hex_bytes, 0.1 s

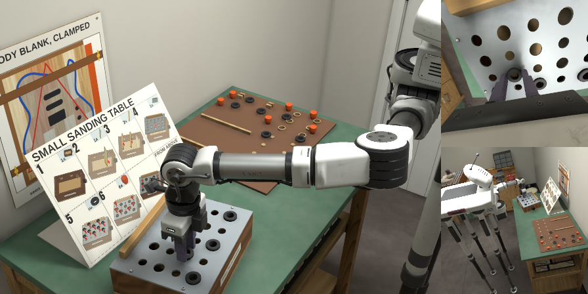R -75 792 767, 0 100 0, 39 0 92, 31. Base. Camera 1758, 0 57 82, 100 0 0

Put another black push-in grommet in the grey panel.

80180181A800800800FFF800800800
